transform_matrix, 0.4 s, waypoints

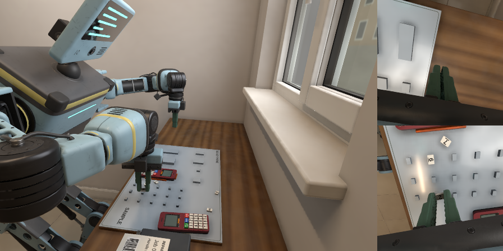R 437 -143 56, -1 -1 -100, 99 13 -1, 14. L 464 271 113, 0 0 -100, 2 100 0, 3. Base. Camera 613 -682 460, -8 94 -34, 99 10 4
right matrix: -0.126 0.992 -0.008 0.437 0.992 0.126 -0.006 -0.143 -0.005 -0.009 -1.000 0.056; gripper: 0.014
left matrix: -1.000 0.019 -0.002 0.464 0.019 1.000 -0.001 0.271 0.002 -0.001 -1.000 0.113; gripper: 0.003
base: 0.000 0.000 0.000

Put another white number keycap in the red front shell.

right matrix: -0.824 0.566 0.003 0.432 0.566 0.824 -0.006 -0.064 -0.006 -0.003 -1.000 0.058; gripper: 0.009
left matrix: -1.000 0.020 -0.002 0.463 0.020 1.000 -0.001 0.271 0.002 -0.001 -1.000 0.114; gripper: 0.006
